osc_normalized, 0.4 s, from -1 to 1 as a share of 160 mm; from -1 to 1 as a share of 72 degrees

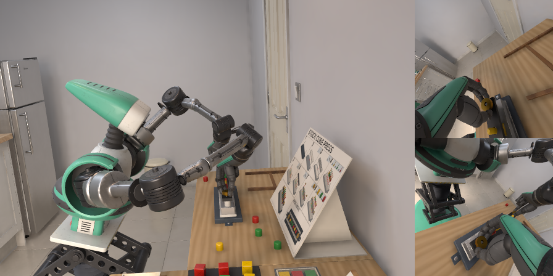R 483 -107 100, -5 -3 -100, -51 86 0, 22, tips 15 26 124, 24 63 126, 6 63 125, -10 43 56, -22 42 51. L 480 150 99, -2 1 -100, 18 -98 -1, 22, tips 15 -26 125, 24 -63 125, 7 -62 126, -10 -42 56, -22 -42 51. Base. Camera 468 -1352 544, -3 98 -21, 100 1 -7

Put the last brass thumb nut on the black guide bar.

[-0.001, -0.005, 0.001, 0.012, -0.027, -0.087, 0.87, 0.002, 0.026, -0.008, -0.001, -0.014, -0.007, -0.005, -0.016, -0.009, 0.000, 0.000, 0.000, 0.000, 0.000, 0.000, 0.003, -0.004, -0.003, -0.007, -0.007, -0.090, 0.86, 0.009, -0.027, -0.010, 0.001, 0.010, -0.002, -0.004, 0.014, -0.006, 0.000, 0.000, 0.000, 0.000, 0.000, 0.000, 0.000, 0.000, 0.000]
